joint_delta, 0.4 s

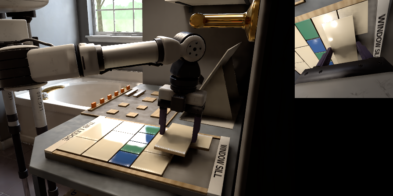R joints 23 101 -88 74 -78 97 -51, 814 154 68, -6 -1 -100, 97 22 -6, 76. Torso joints 533. Base. Camera 1070 -339 339, -56 77 -30, 81 58 0

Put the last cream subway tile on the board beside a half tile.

R481487480368477505383490 B500500500
